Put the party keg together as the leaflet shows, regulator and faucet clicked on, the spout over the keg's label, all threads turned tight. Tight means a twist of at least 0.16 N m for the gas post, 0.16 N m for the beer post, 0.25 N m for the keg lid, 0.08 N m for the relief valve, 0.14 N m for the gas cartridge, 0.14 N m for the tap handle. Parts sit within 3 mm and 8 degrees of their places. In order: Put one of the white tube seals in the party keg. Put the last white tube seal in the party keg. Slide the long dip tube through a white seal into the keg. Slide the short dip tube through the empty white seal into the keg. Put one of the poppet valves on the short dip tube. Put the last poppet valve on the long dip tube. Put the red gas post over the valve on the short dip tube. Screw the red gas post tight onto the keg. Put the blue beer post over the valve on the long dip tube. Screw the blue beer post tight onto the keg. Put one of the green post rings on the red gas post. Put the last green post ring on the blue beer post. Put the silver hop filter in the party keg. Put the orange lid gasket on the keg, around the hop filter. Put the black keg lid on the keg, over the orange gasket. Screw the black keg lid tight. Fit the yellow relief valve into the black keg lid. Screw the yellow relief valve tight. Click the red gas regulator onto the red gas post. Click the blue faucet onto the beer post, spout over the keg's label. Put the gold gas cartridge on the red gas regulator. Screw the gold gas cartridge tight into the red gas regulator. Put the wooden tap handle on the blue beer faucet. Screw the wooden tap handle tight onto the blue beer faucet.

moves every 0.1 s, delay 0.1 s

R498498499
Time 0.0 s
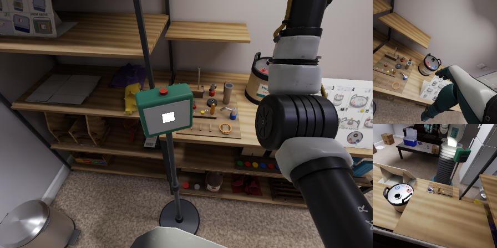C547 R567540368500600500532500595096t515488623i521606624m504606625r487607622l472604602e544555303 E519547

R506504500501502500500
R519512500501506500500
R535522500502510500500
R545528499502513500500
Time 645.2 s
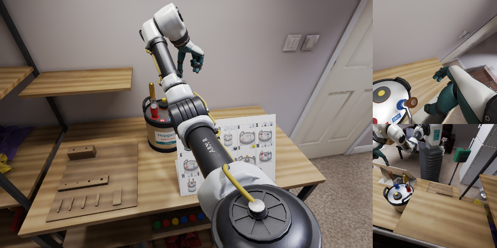C539 R506573427498600499572502569070t515504624i523589625m507589625r490540566l479539560e503571346 E444538

R544490505
R543488504
R541486504
R538486503
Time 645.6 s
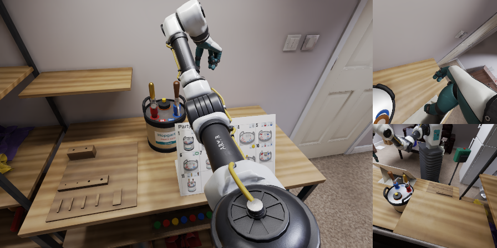C539 R522570430498600499572502569070t515504624i523589625m507589625r490540566l479539560e514569348 E444538

R531487502
R524490501
R517493500
R510496499
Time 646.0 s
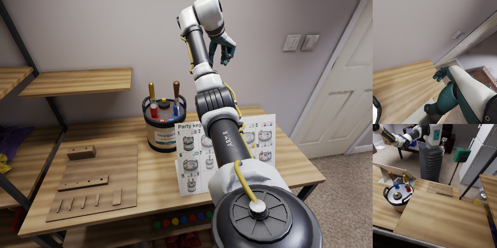C539 R533566431498600499572502569070t515504624i523589625m507589625r490540566l479539560e520565349 E444538

hold
hold
hold
hold
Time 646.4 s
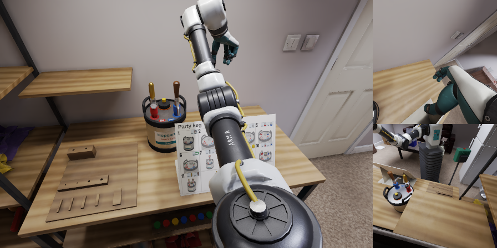C539 R535566432499600499572502569070t515504624i523589625m507589625r490540566l479539560e521564349 E444538

hold
R500498497
hold
R500498497
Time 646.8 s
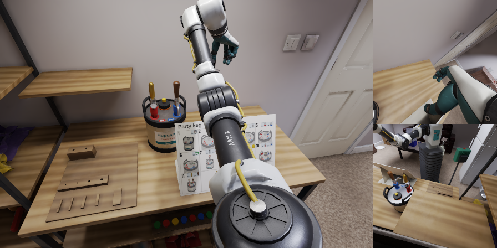C539 R535566432499600499572501569070t515504624i523589625m507589625r490540566l479539560e522564349 E444538

hold
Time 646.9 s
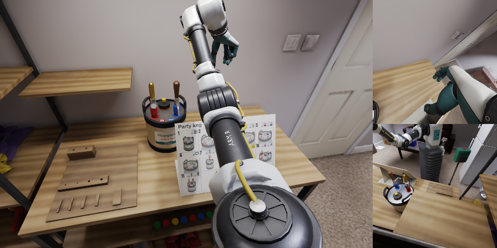C539 R535566432499600499572501569070t515504624i523589625m507589625r490540566l479539560e522564349 E444538

hold
hold
hold
hold
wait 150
done
